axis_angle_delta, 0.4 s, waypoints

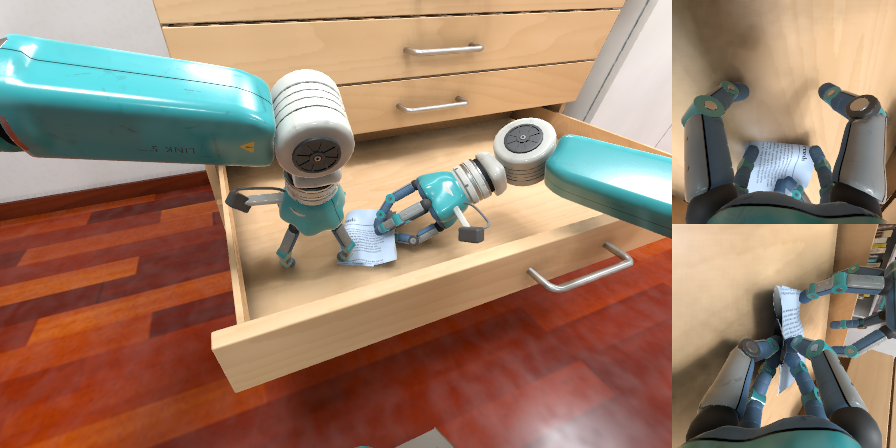R 466 -220 306, 24 78 -58, 79 18 58, 4, tips 0 -10 125, 8 0 123, 0 8 122, -11 0 124. L 487 -113 309, 36 -8 -93, 79 56 26, 92, tips 0 53 123, 53 0 123, 0 -53 123, -53 0 123. Camera 163 -29 606, 72 -27 -64, -34 -94 0

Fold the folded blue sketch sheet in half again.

right position: 0.3 0.2 0.0; rotation: 0.04 0.13 0.99 2.3; gripper: 0.0; thumb: 0.0 0.5 -0.2; index: -0.5 0.0 -0.3; middle: 0.0 -0.5 -0.3; ring: 0.5 0.0 -0.2
left position: 0.0 0.2 -0.2; rotation: 0.84 -0.54 0.04 0.4; gripper: 9.4; thumb: 0.0 0.0 0.0; index: 0.0 0.0 0.0; middle: 0.0 -0.2 0.0
